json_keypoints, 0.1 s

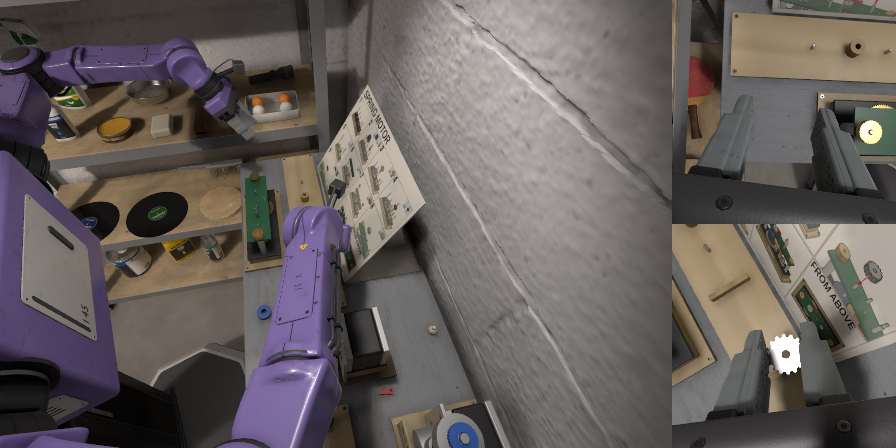R 552 -56 149, 34 42 -84, 78 -63 0, 26. L 523 345 189, 45 -21 -87, -43 -90 0, 46. Base. Camera 374 -417 721, 29 54 -79, 87 -49 -2
{"right": {"points": [510.6, -107.0, 249.4, 533.8, -41.8, 148.6, 569.6, -71.0, 148.6]}, "left": {"points": [469.2, 369.7, 293.2, 508.8, 314.7, 188.7, 537.3, 374.4, 189.1]}, "base": [0.0, 0.0, 0.000]}

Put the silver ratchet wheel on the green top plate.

{"right": {"points": [487.5, -45.4, 251.2, 510.8, 18.9, 150.5, 543.8, -6.6, 150.5]}, "left": {"points": [469.3, 370.1, 293.0, 508.8, 315.0, 188.7, 537.4, 374.6, 188.9]}, "base": [-0.1, 0.0, 0.000]}
